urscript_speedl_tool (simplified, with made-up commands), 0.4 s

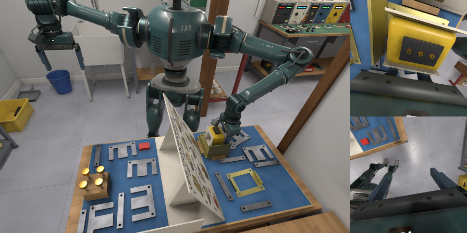R -407 338 652, 1 100 1, -99 1 -15, 110. L 256 636 572, 0 100 1, -21 -1 98, 40. Base. Camera 693, 3 66 75, 100 -4 0

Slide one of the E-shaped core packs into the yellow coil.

right: speedl(in_tool([0.000, 0.000, 0.000, 0.00, 0.00, 0.00]), a=5)
right: rq_move(0)
left: speedl(in_tool([0.020, 0.001, 0.004, 0.00, 0.00, 0.00]), a=5)
left: rq_move(189)
set_base([0.000, 0.000, 0.000])
